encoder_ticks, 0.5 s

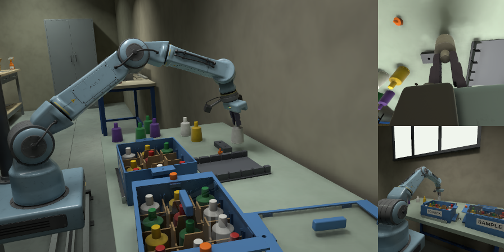R joints -16 51 -20 61 1 66 -29, 754 75 110, 25 2 -97, 11 -99 1, 15. Torso joints 451. Base. Camera 253 -996 401, 27 93 -25, 95 -29 -4
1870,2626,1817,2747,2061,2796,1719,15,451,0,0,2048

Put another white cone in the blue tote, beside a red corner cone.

1881,2434,1798,3047,2097,2676,1650,0,451,0,0,2048
